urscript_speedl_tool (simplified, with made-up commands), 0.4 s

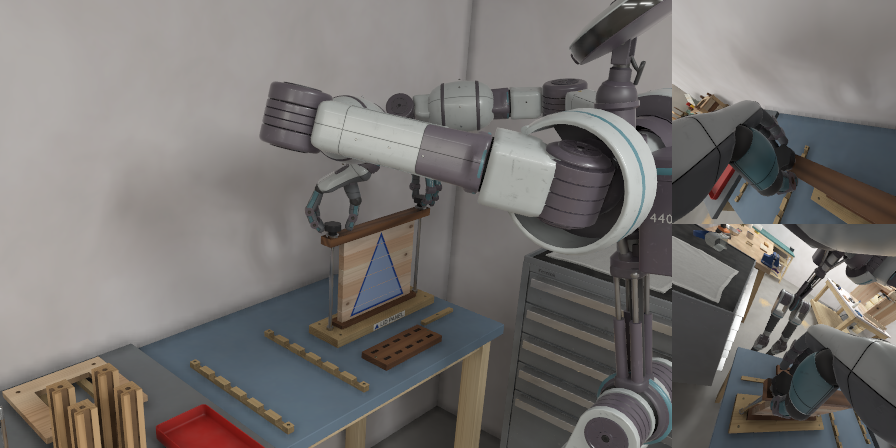R 260 574 1881, -1 100 -1, 41 -1 -91, 51, tips 21 22 153, 29 93 154, 6 93 154. L 13 576 1638, 0 100 2, 100 0 6, 51, tips 21 -22 153, 30 -94 154, 6 -94 155. Base. Camera 894, 1 33 94, 100 -3 0

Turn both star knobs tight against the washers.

right: speedl(in_tool([0.000, 0.000, 0.000, 0.00, 0.00, 0.00]), a=5)
right: rq_move(163)
right: set_thumb([0.000, 0.014, 0.002])
right: set_index([0.000, -0.011, 0.000])
right: set_middle([0.000, -0.014, 0.000])
left: speedl(in_tool([0.001, 0.000, 0.001, 0.00, 0.00, 0.00]), a=5)
left: rq_move(163)
left: set_thumb([0.000, -0.014, 0.000])
left: set_index([0.000, 0.013, 0.000])
left: set_middle([0.000, 0.014, 0.002])
set_base([0.000, 0.000, 0.000])
